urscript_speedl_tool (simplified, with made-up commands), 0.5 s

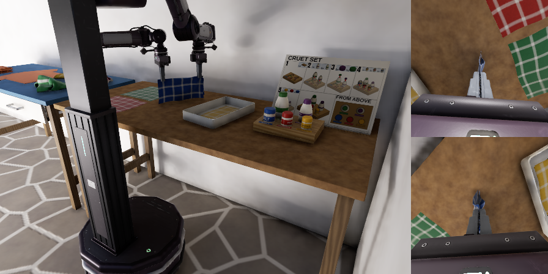R -36 293 1478, 1 100 0, 39 0 -92, 2. L -225 293 1399, 0 100 0, -39 0 92, 2. Base. Camera 1232, 0 41 91, 100 1 0

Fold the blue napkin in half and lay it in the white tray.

right: speedl(in_tool([-0.002, -0.004, 0.001, 0.00, 0.00, 0.00]), a=5)
right: rq_move(248)
left: speedl(in_tool([0.001, 0.003, 0.000, 0.00, 0.00, 0.00]), a=5)
left: rq_move(248)
set_base([-0.015, -0.050, 0.057])
